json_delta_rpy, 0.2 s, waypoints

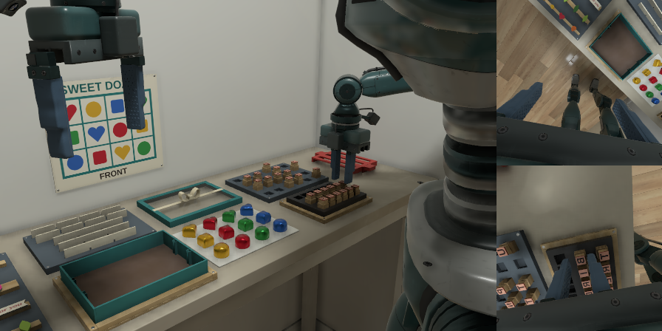R 201 -447 53, 0 0 -100, -87 49 0, 27. L 383 162 296, 0 0 -100, 0 -100 0, 110. Base. Camera 91 515 398, 32 -89 -32, -94 -34 -1

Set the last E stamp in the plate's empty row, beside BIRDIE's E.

{"right": {"position": {"x": 68.2, "y": -27.0, "z": 8.2}, "rotation": {"roll": 0.2, "pitch": 0.0, "yaw": -0.1}}, "left": {"position": {"x": 0.1, "y": -0.1, "z": 0.0}}, "base": {"forward": -0.5, "left": -0.2, "turn_left": 0.0}}
